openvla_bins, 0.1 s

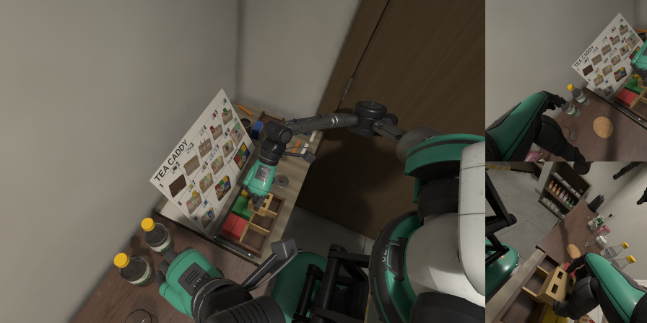R 56 114 771, -4 56 83, -42 74 -53, 37, tips 15 11 124, 15 81 126, 6 45 62, -10 41 57, -22 41 52. L -74 212 449, -4 57 82, 76 56 -35, 96, tips 15 12 123, 21 -106 124, 4 -106 125, -13 -107 122, -28 -104 102. Base. Camera 848, 4 -57 -82

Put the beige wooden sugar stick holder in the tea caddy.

128 144 120 129 130 130 57 128 128 128 128 128 128 128 128 128 128 128 128 128 128 128 128 128 128 128 128 128 255 128 128 128 128 128 128 128 128 128 128 128 128 128 128 128 128 128 128
